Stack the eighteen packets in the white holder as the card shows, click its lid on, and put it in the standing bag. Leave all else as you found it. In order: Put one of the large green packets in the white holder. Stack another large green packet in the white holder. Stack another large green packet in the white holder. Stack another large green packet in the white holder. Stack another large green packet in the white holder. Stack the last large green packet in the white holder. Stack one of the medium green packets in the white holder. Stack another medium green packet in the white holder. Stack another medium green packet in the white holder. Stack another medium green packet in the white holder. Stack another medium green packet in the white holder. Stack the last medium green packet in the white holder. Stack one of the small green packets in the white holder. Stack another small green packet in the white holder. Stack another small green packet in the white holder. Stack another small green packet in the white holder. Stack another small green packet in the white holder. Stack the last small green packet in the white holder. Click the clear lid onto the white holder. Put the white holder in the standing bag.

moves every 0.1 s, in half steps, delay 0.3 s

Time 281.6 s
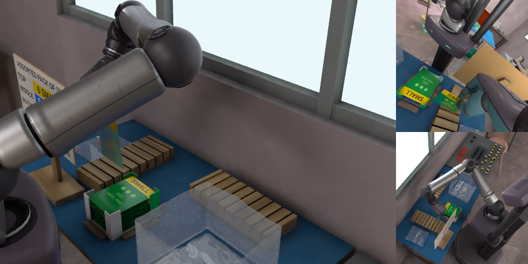C528 R445621501506600499420505440000t515539624i517554624m506545565r490542558l478541552e486563439

R507494494492552488500e496476473
R505494493492550488500
R506496496492550488500
R506496496492550488500
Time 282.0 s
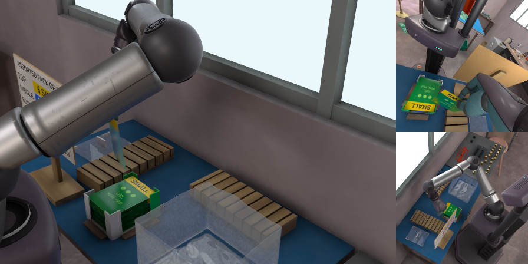C528 R448620498511599492407507464000t515539624i517554624m506545565r490542558l478541552e486558431

R506496496492552488500
R506494496494552489500
R507496494494552489500
R507496494491552490500
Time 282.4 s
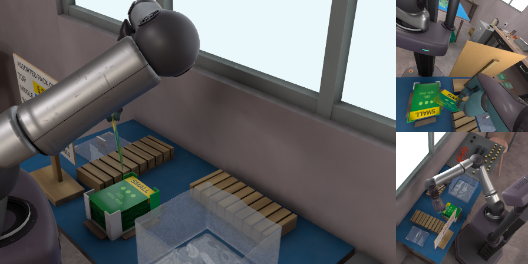C528 R449619497514598483401513490000t515539624i517554624m506545565r490542558l478541552e485554427

R507496494492550488500
R506496496492550488500
R506496496492550488500
R507496494492552488500e476470478
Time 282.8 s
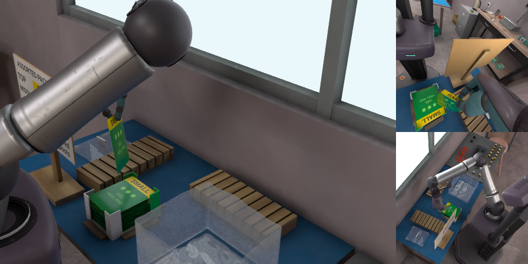C528 R450618497514596475403519518000t515539624i517554624m506545565r490542558l478541552e482548423

R507496494492552488500
R507496494492552488500
R508496497494550489500
R508496495494550489500
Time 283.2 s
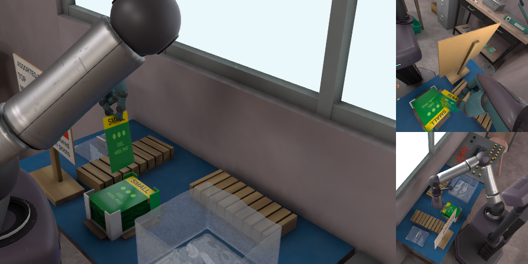C528 R451618496512593466413526542000t515539624i517554624m506545565r490542558l478541552e479542420

R508496495492550488500
R508496495492552488500
R508496495492552488500
R508496495492552488500
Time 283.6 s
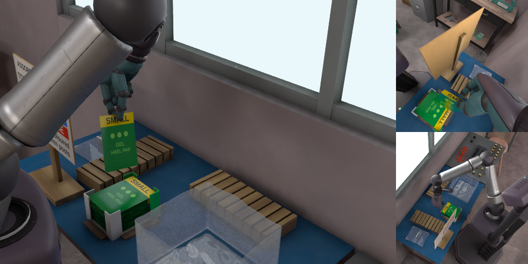C528 R452617495507591460430533563000t515539624i517554624m506545565r490542558l478541552e474537417

R507498492492550488500
R508498495492550488500
R507498494492550488500
R508498495492552488500
